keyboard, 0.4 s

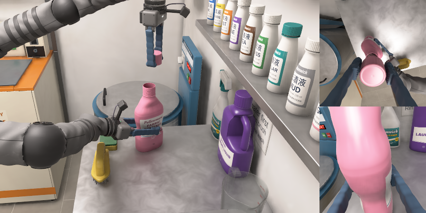R -26 641 953, 79 32 53, 56 0 -83, 58. L -11 369 944, 0 100 0, -33 0 -94, 48. Camera 1593, 1 50 86, 100 -1 0

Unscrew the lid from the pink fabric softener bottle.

R> d4 r27 s8 i1 j1 x10 L> x10
